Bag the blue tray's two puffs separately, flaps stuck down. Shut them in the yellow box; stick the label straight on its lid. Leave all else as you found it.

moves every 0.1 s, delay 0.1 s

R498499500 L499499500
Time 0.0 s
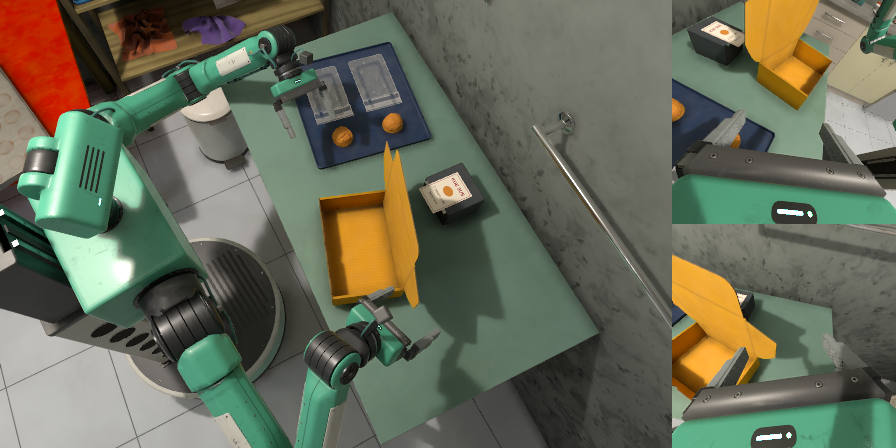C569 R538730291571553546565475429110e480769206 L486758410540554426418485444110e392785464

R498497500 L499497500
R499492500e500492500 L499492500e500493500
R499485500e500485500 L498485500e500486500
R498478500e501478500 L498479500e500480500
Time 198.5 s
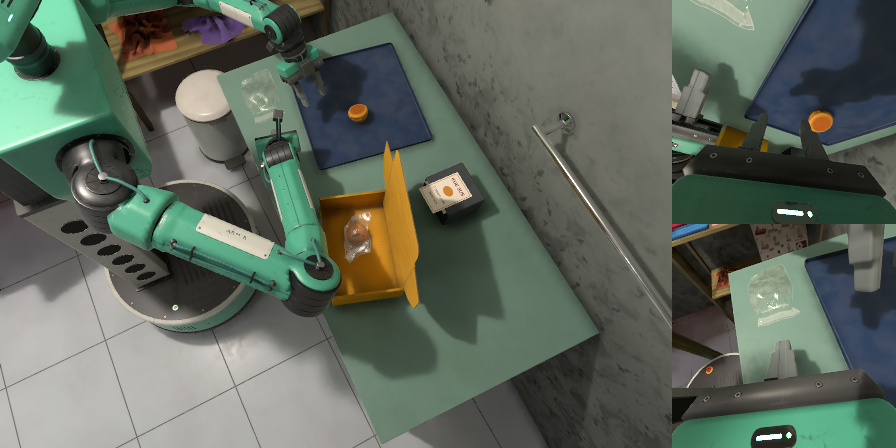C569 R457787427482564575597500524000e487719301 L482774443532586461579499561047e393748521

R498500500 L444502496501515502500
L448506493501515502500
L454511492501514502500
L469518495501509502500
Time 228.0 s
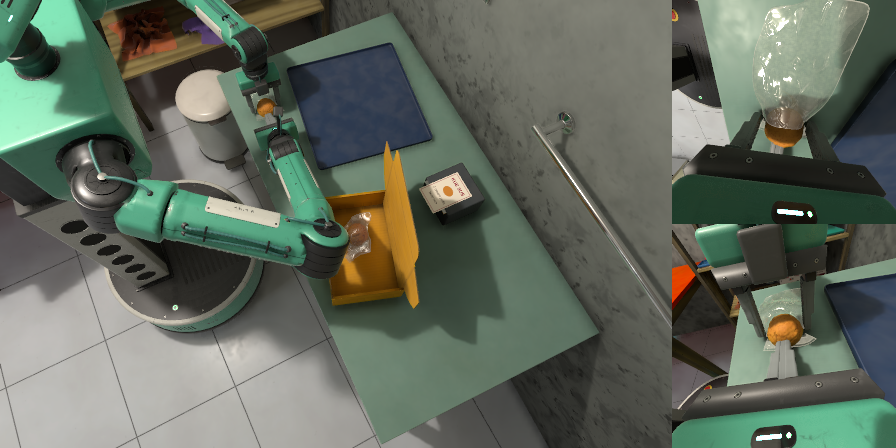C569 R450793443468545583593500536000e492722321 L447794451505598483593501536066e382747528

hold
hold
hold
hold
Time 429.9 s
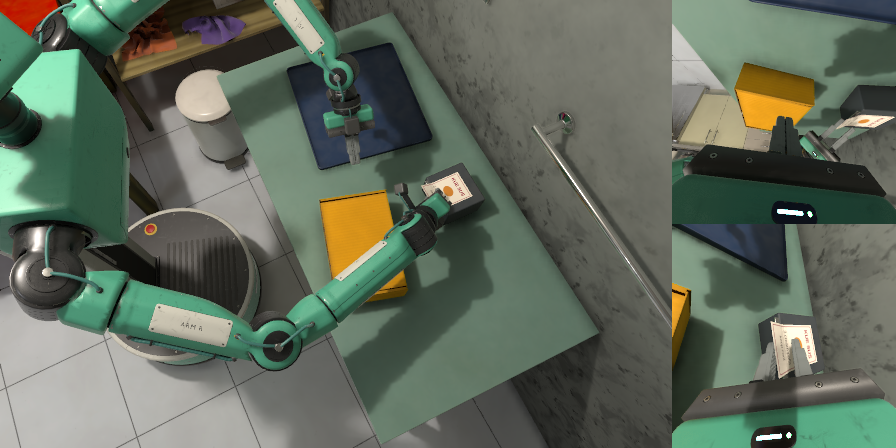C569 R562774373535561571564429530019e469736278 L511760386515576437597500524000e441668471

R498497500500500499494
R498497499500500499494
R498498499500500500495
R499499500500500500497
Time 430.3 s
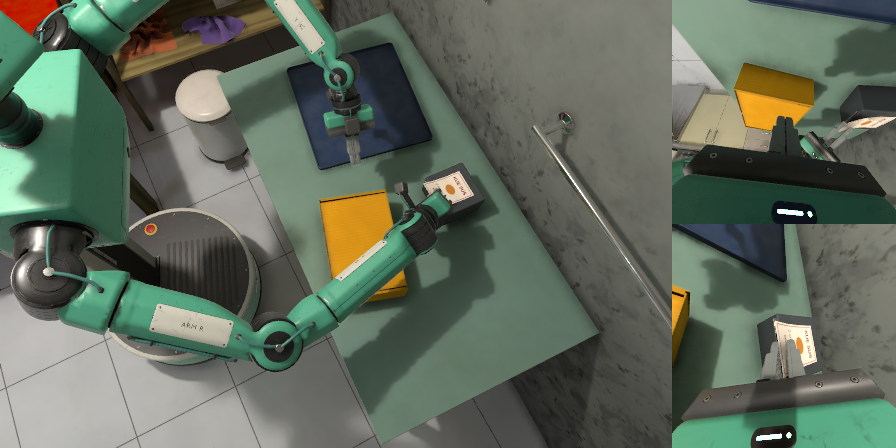C569 R562774373535561571563428530011e469736277 L511760386515576437597500524000e441668471

R498499500500500500497
hold
hold
hold
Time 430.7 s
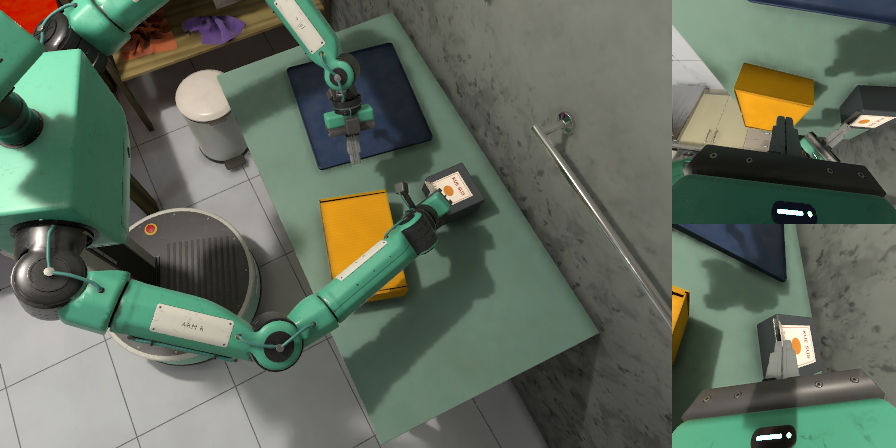C569 R562774373535561571563429530000e469735277 L511760386515576437597500524000e441668471

hold
hold
hold
hold
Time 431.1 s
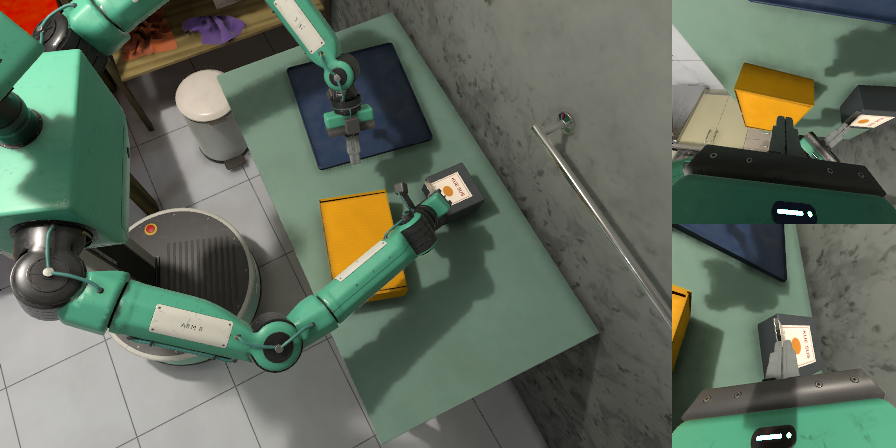C569 R562774373535561571563429530000e469735277 L511760386515576437597500524000e441668471

R499499500
hold
hold
hold
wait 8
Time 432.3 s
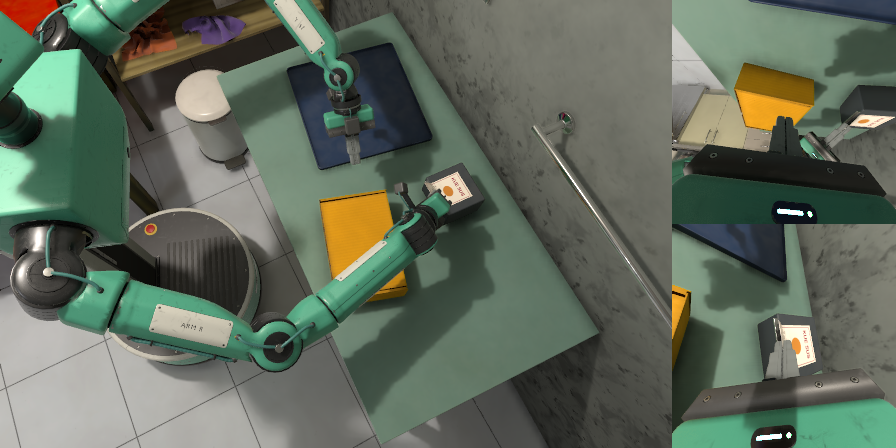C569 R562774373535561571563429530000e469736277 L511760386515576437597500524000e441668471

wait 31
R499491500
R498481500
R498470499
R496467498
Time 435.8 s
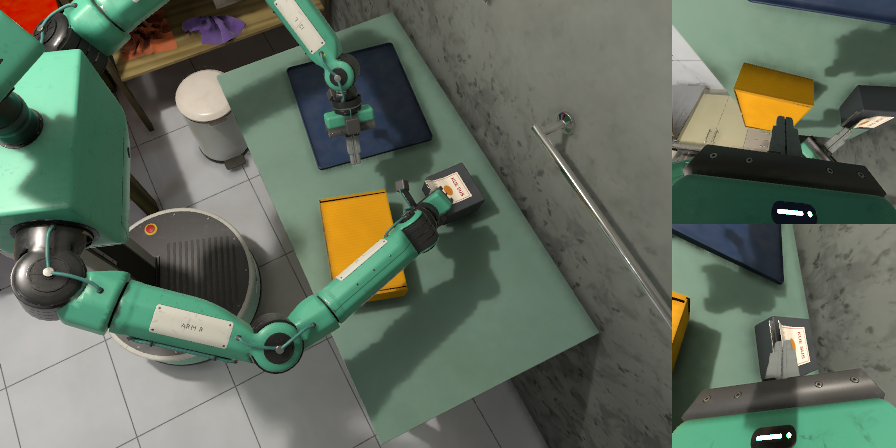C569 R562769373535561571563429530000e469734276 L511760386515576437597500524000e441668471

R494468497
R490473495500501499500
R480481488501503499500
R469487481501505498500
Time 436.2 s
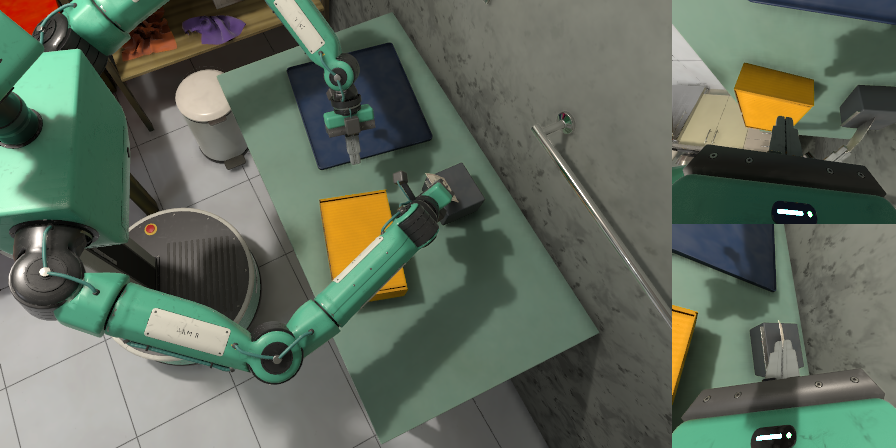C569 R559757372536560571563428529000e470729271 L511760386515576437597500524000e441668471

R461493476501506498500
R457498475501506498500
R456500474501506497500
R456501474501506497500
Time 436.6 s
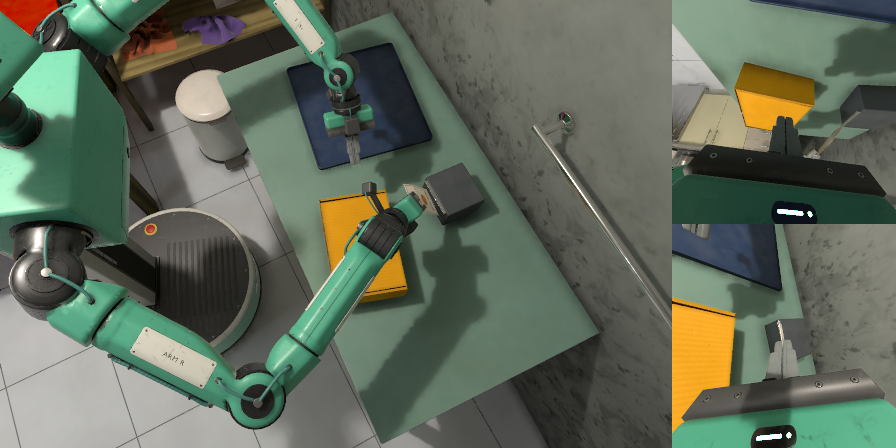C569 R543755361544558568563426523000e463728253 L511760386515576437597500524000e441668471

R456501475501507498500
R456500475501507498500
R456499475501506498500
R458500475500506498500e472503470
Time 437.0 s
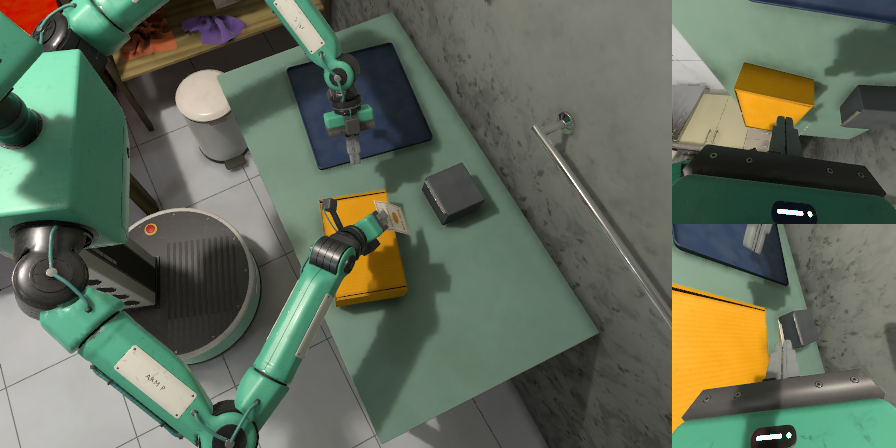C569 R525755350553555564562423515000e452730236 L511760386515576437597500524000e441668471

R464500478500506498500e475502476
R472500484501504498500e480502482
R484500491500502499500
R494500498
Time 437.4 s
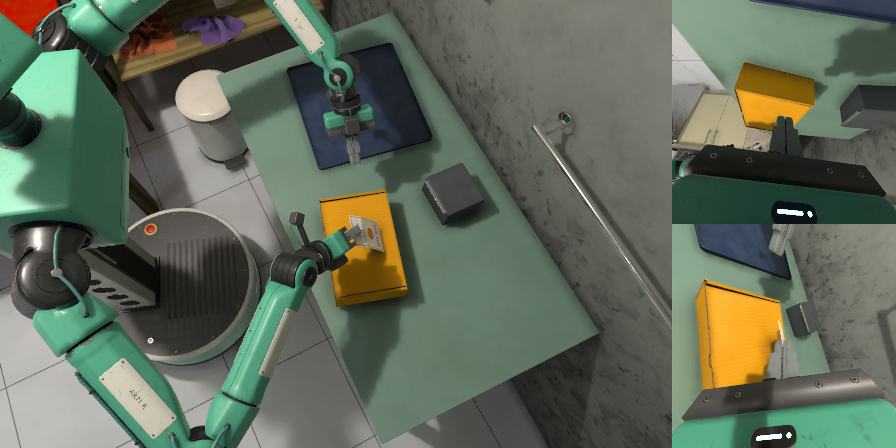C569 R511755342559553561561421510000e441732225 L511760386515577437597500524000e441668471

R499499501500500500500
hold
R499500500 L499499499
R498505500 L502500494
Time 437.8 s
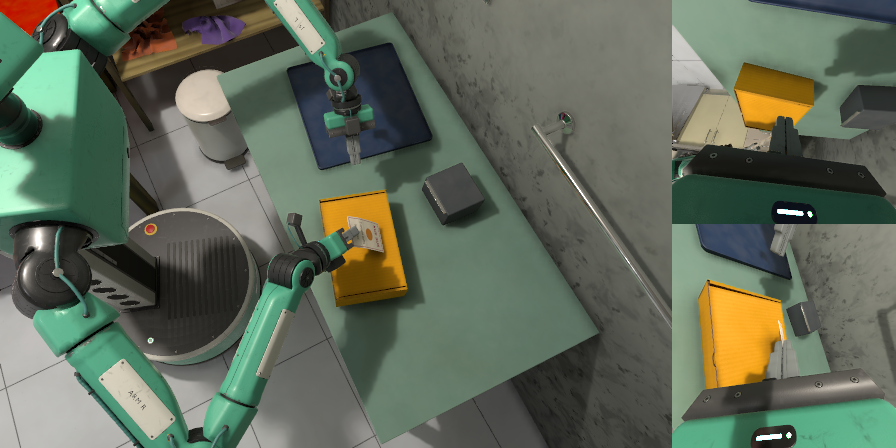C569 R511755342559553560561421510000e440732224 L511760386515577437597500524000e441668471

R497511500 L505501488
R496518500 L508502482
R495521499 L511503479500499500500
R495523499 L511503477
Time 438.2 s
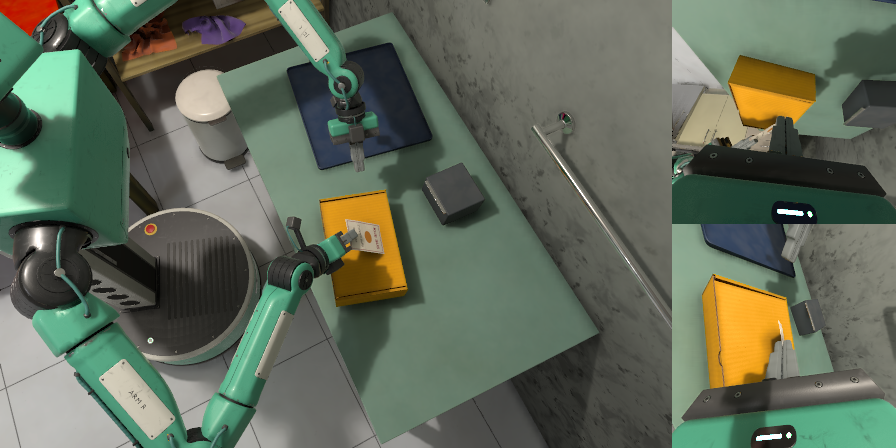C569 R509763342559553560561421510000e438735224 L515761379515577438597500524000e445669465

R495522499 L511503477
R496519500 L509502480
R496515501 L507502485
R497508501 L504500492
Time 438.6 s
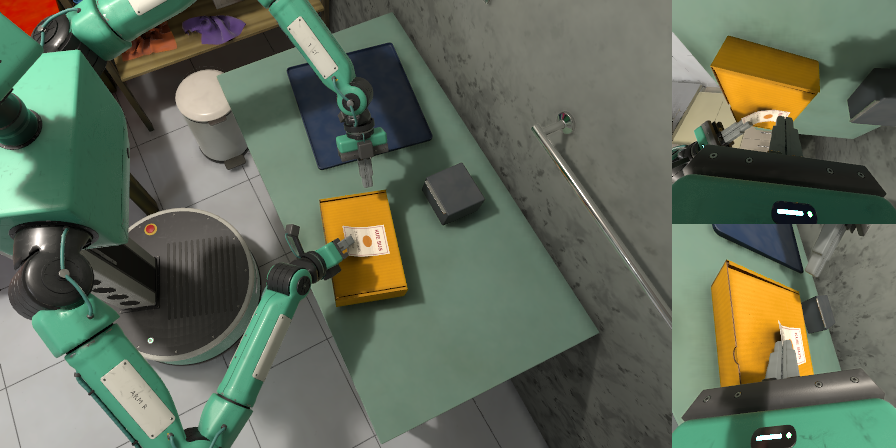C569 R508770341559553560561421510000e435738224 L519762371516577438597500525000e449671459

hold
hold
hold
hold
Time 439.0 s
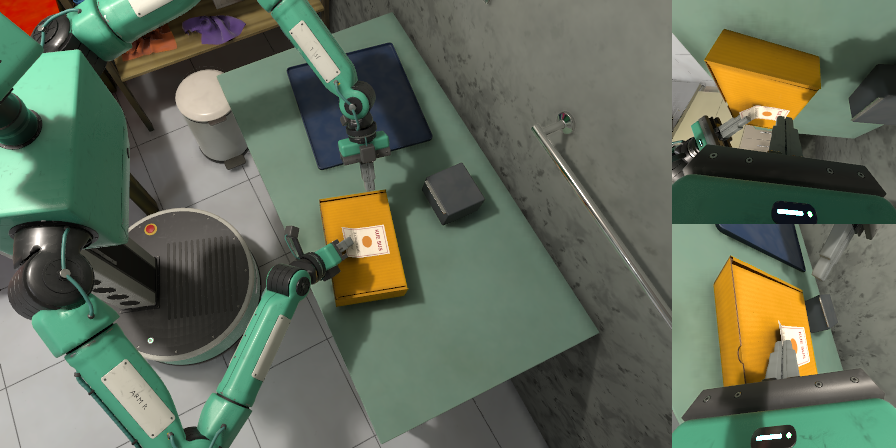C569 R508772341559553560561421510000e435740225 L520763370516577438597500525000e450672457

hold
R500499501 L498499502
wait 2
R499499501
hold
L500499499
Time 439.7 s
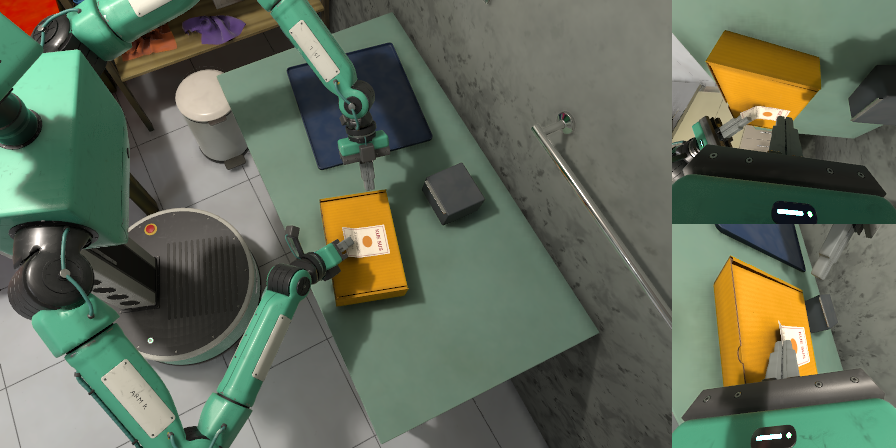C569 R508772341559553560561421510000e435740225 L519763370516577438597500525000e450672457

L502501490
L504503479
R499499501 L506505467
L508507461
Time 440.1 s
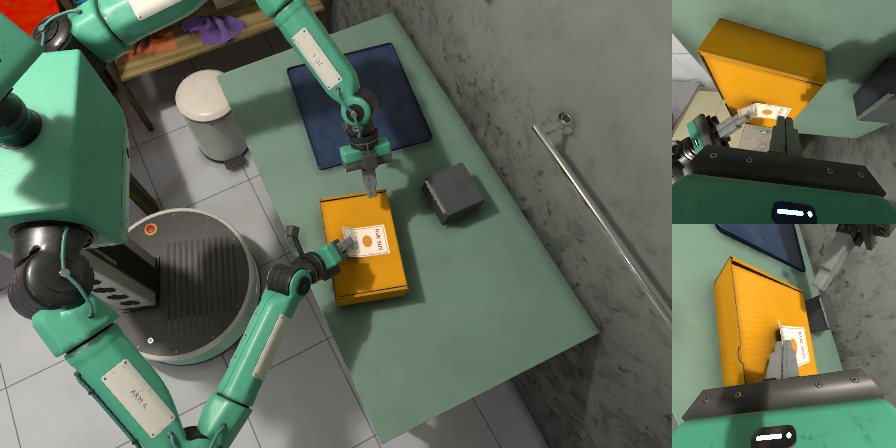C569 R508772341559554560561421510000e435740225 L522764362516577438597500525000e453673450

L509509459
L509509461
L506511469
L503511478
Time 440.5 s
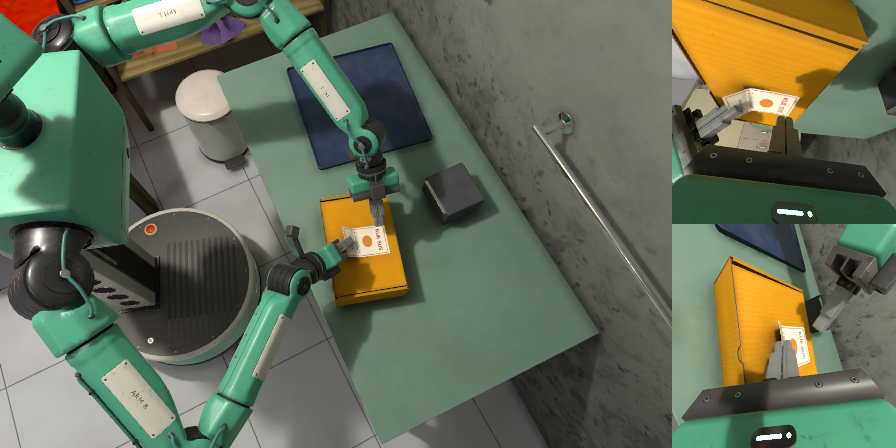C569 R508772341559553560561421510000e435740225 L525768347515577438597501525000e457677438

L501511487
L501509491
hold
L499501499
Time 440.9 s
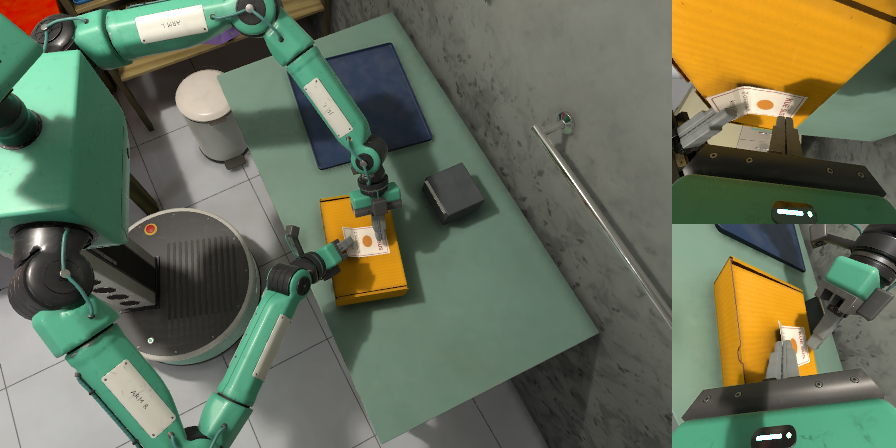C569 R508772341559553560561421510000e435740225 L526773341515577438597501525000e459682431

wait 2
L499499501
L499500501
L499502501
L499503501
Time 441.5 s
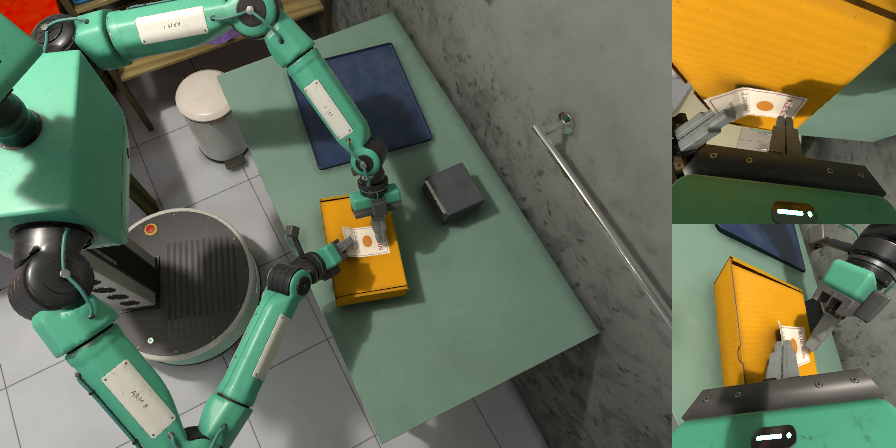C569 R508772341559553560561421510000e435740225 L526773341516577438597500525000e459683431

L499504501
L499504501
L499504501
L499503501
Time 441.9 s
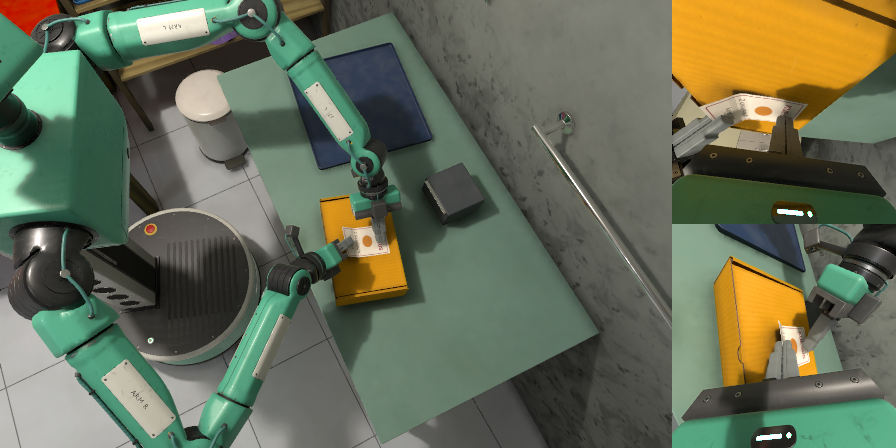C569 R508772341559553560561421510000e435740225 L526775341516577438597500525000e459684431

L498503500
L499499501
hold
hold
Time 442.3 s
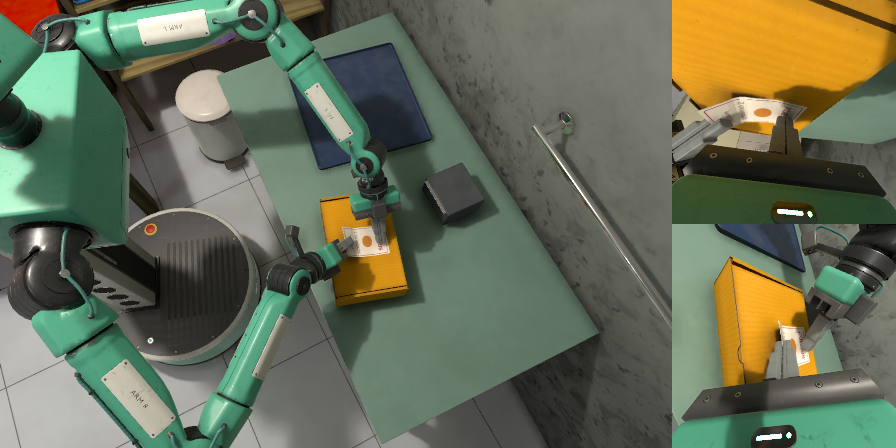C569 R508772341559553560561421510000e435740225 L526776341516577438597500525000e459685431

hold
L498498500
hold
hold
L498501501
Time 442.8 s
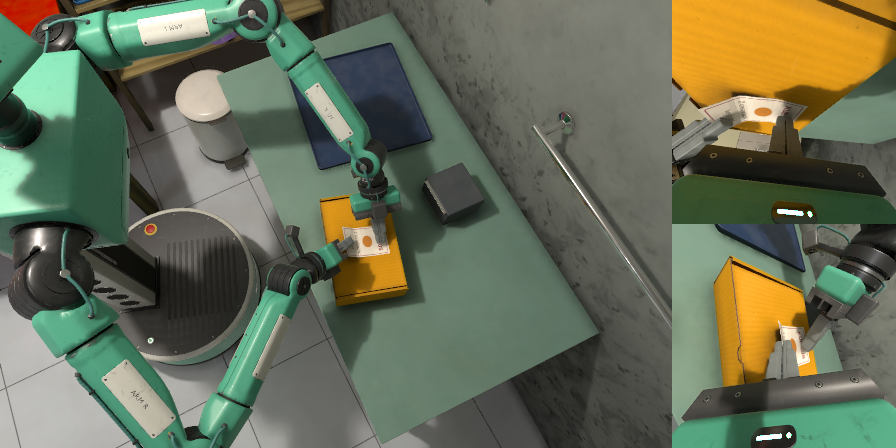C569 R508772341559553560561421510000e435740225 L526776341516577438597500525000e459685431

L498503501
L498502501500500499500
R499499501500500500509
hold
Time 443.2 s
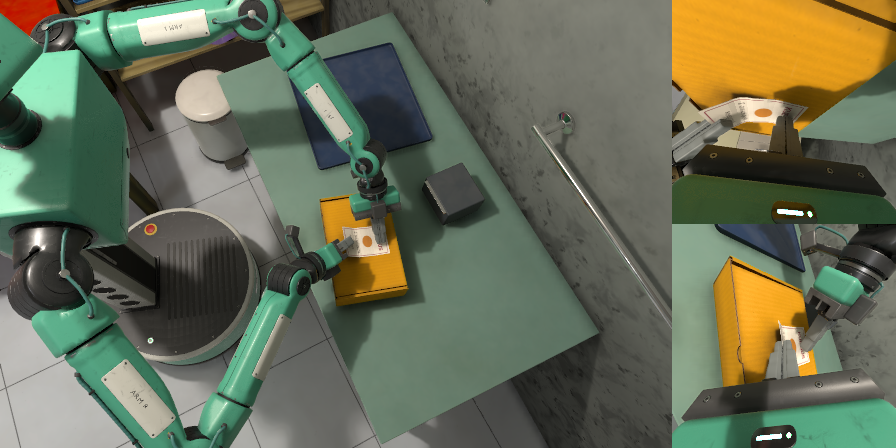C569 R508772341559553560561421510000e435740225 L526776341516576437597500525000e459685431

R499498501500500500510
R499497501
R500497501
hold
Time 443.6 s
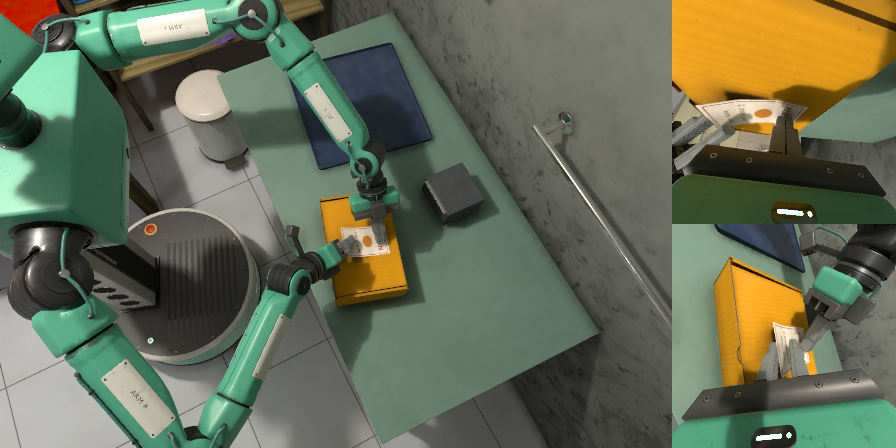C569 R508771341559553560561421510017e435740225 L526776341517576437597499525000e459685431

hold
hold
R498498500
R495496498
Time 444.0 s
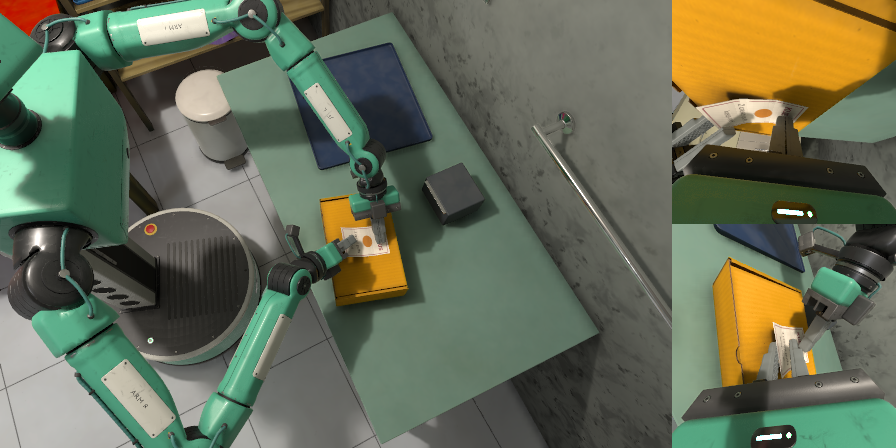C569 R508771341559553560561421510017e435740225 L526776341517576437597499525000e459685431

R492494496
R488493494
R486491491
R487488486
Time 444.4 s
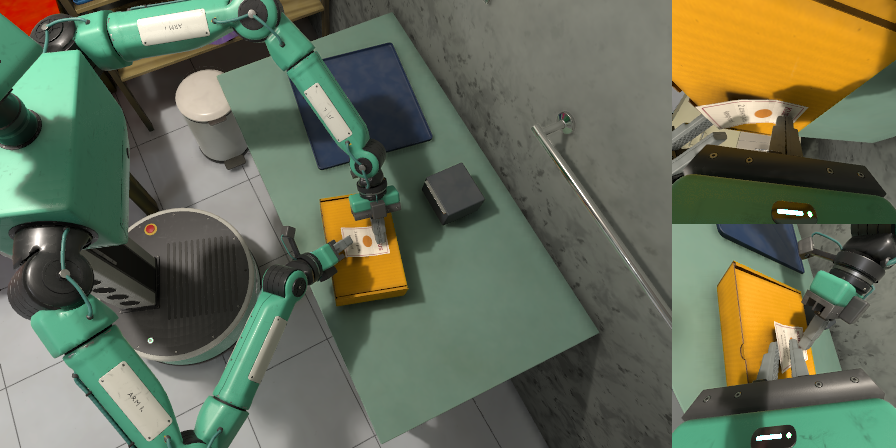C569 R506769340559553560561421510017e433738223 L526776341517576437597499525000e459685431

R491486479
R495483470
R499480463
R502479459
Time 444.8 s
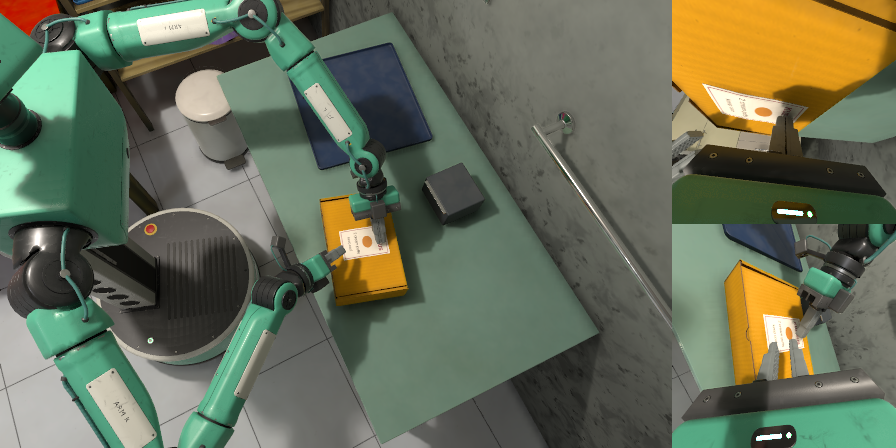C569 R502764331559553560561421510017e427731215 L526776341517576437597499525000e459685431

R502479460
R501482465
R500485473
R500491486
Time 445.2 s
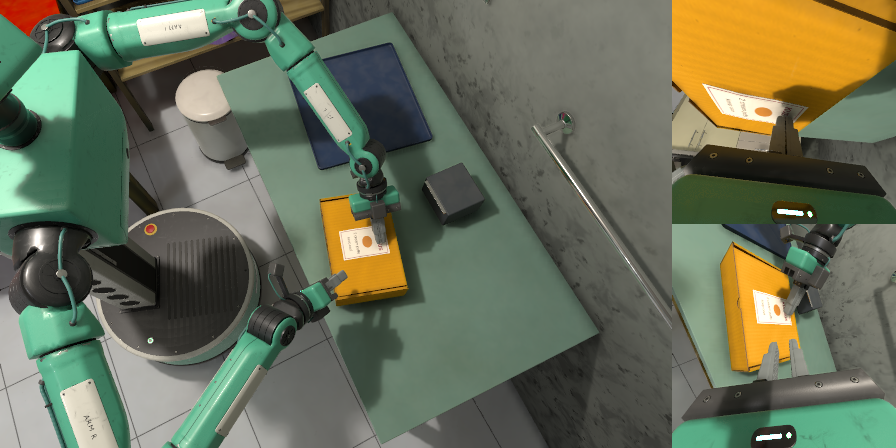C569 R503756314559553560561421510017e417717205 L526776341517576437597499525000e459685431

R500496496
hold
hold
hold
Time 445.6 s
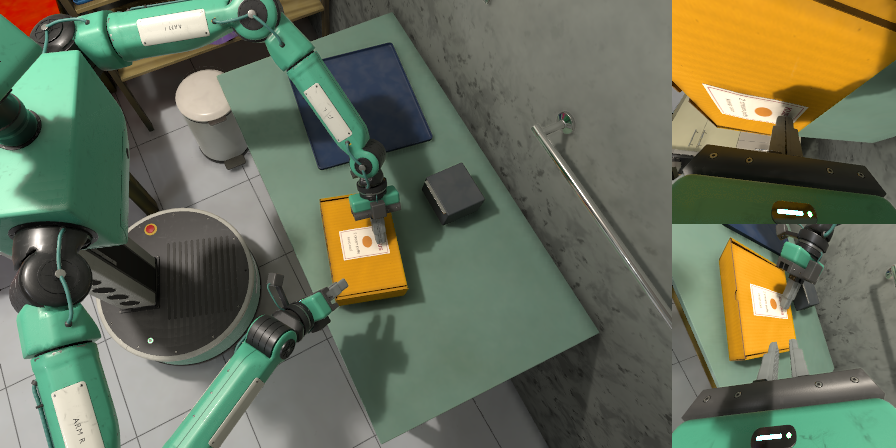C569 R503754310559553560561421510017e414714204 L526776341517576437597499525000e459685431

hold
R499500501
hold
R499500501
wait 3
L495493500
L490486499
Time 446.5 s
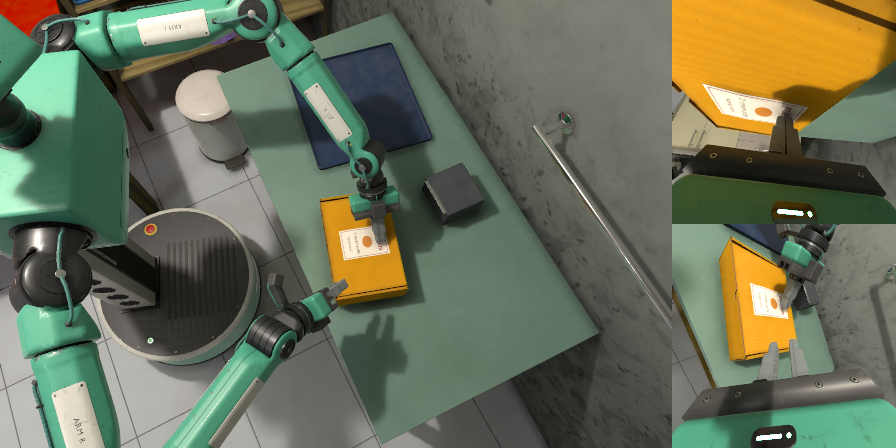C569 R503754310559553560561421510017e414714204 L526776341517576437597499525000e459685431

R498499501 L481487498
L473496497
L479504498
L490508499
